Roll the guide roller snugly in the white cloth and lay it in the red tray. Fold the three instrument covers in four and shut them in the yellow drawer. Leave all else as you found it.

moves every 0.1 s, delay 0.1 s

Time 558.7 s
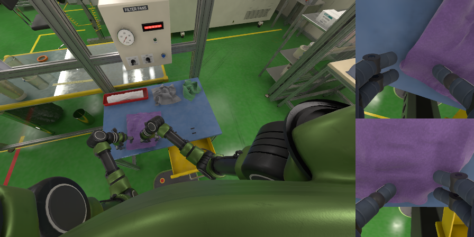C562 R455704318500600503593499538040t500471645i512528646m488528646e538653270 L413703310500600500583500556043t500531646i512470647m488471647e447654229

R507489521506478499500 L495489515500483500500
R507489521506478499500 L495489515500483500500
R507489521506478500500 L495489516500482500500
R507490521506478500500 L495489516500482500500
R507491520506478499500 L496490515500482500500
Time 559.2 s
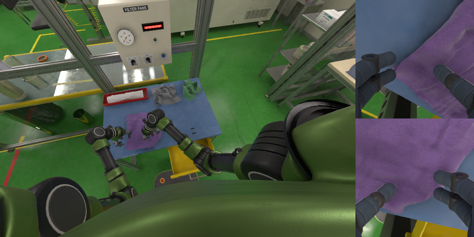C562 R457699327498599512576494564045t500468646i512530646m488530646e535651274 L410699316500600499566500575044t500531646i512470647m488470647e445654232

R506491519506478498500 L496491515501483501500
R506492518506478498500 L497492514500482501500
R505493517506479497500 L497494514501482501500
R504495515507479496500 L498495513500481500500
R503496514508479495500 L499496513500481500500
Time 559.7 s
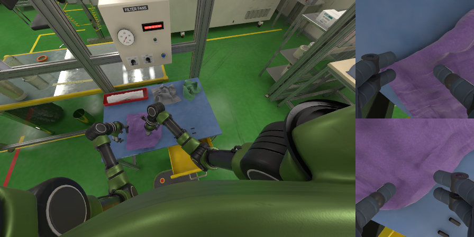C562 R459696335496598520549485586045t500468646i512530646m488530646e531650279 L408696323500600500542500591044t500531646i512470647m488470647e444654234

R503497513508479495500 L499496513500481500500
R503497513508479496500 L499496513501481500500
R503497513507479496500 L499496513501481500500
R503496513507479496500 L499496513501481500500
R503497513507479495500 L499497513500481500500
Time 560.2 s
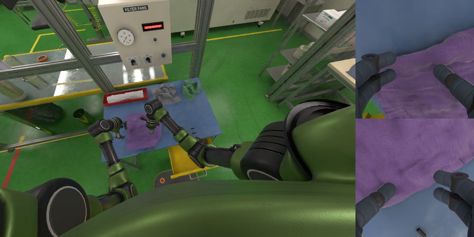C562 R460695341494596529523473594045t500468646i512530646m488530646e528648282 L408695329501600500518500598044t500531646i512470647m488470647e443654236

R503497513508479495500 L499497513500481501500
R503497512508480496500 L500497512500482501500
R502497508505486497500 L500497508501487501500
R502498504
R501499501501498499500
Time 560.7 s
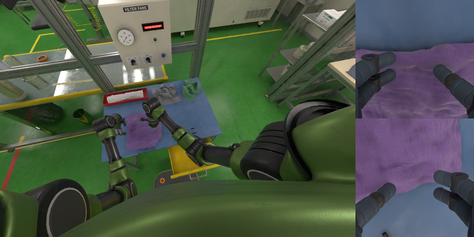C562 R461694346491593536496464593045t500468646i512530646m488530646e527647283 L407694333500600500494500600044t500531646i512470647m488470647e442654238

L501499499500500500500
R501500499
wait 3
L500500499
R501500499e500495500 Le500495501
Re501490500 Le500490500
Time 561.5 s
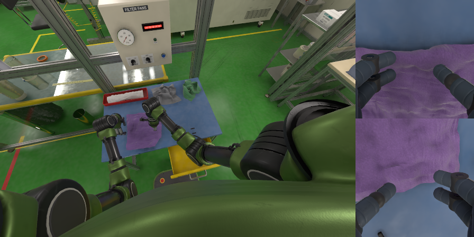C562 R461694346492593536495463593045t500468646i512530646m488530646e527647283 L407694333500600500493500600044t500531646i512470647m488470647e442654238

Re501484499 Le500483499
Re501480499 Le501480499
Re501479499 Le501478499
Re501479500 Le500479499
R501499500e500482500 L501499499e500482500
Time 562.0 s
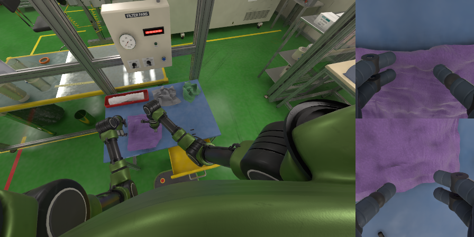C562 R461702346492593536495463593045t500468646i512530646m488530646e527648282 L407702334500600500493500600044t500531646i512470647m488470647e443654237

Re500487500 Le500487500
hold
hold
hold
R501499499 L502500500
R502504498497501500500 L504505501500499500500
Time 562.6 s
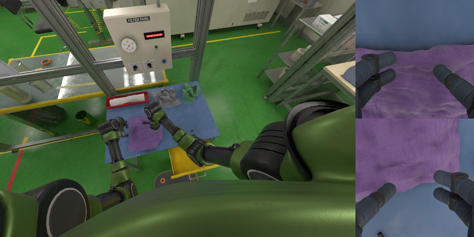C562 R461705346492593536495463593045t500468646i512530646m488530646e527648282 L407705333500600500493500600044t500531646i512470647m488470647e443654237

R503510498493501499500 L506510503
R504514497490502498500 L507515504
R504516497489502498500 L508516505500499500500
R505516497489503498500 L508517504500498500500
R505516497489502499500 L508517504
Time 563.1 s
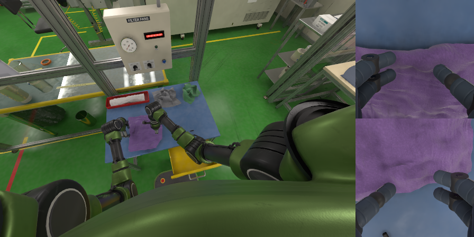C562 R462710345494596526497474596045t500468646i512530646m488530646e525646286 L409710335500600500492500600044t500531646i512470647m488470647e443654237

R505515497489502498500 L508516504
R504514497489502498500 L507515503500499501500
R504513498490502498500 L506513502
R503511499492501499500 L504512501
R502510499494500499500 L503510501
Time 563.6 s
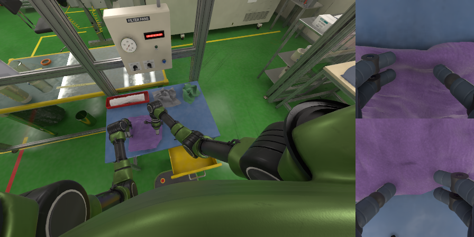C562 R464717344498599511499489599045t500468646i512530646m488530646e521642293 L412717337500600499490501600044t500531646i512470647m488470647e443654238

R501509499495500499500 L501509500
R500509500495500499500 L501508499
R500508500495500499500 L501508499
R501505500496500499500 L501505499
hold
